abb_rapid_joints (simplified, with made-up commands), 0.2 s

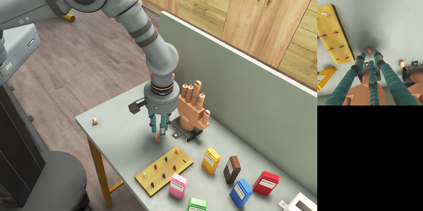R joints 43 -53 61 86 -6 36 -79, 601 -19 46, 3 3 -100, -98 22 -2, 30. Torso joints 830. Base. Camera 625 -529 682, -5 70 -71, 99 11 4
MoveAbsJ [42.7,-53.3,60.7,86.1,-6.5,36.4,-78.6], v10, fine, tool0;
g_MoveTo 30.4;
Set_torso [830.0];
Set_base [0.0,0.0,0.0];

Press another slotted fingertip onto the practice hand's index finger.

MoveAbsJ [42.6,-53.1,63.2,85.4,-5.8,34.2,-78.3], v100, fine, tool0;
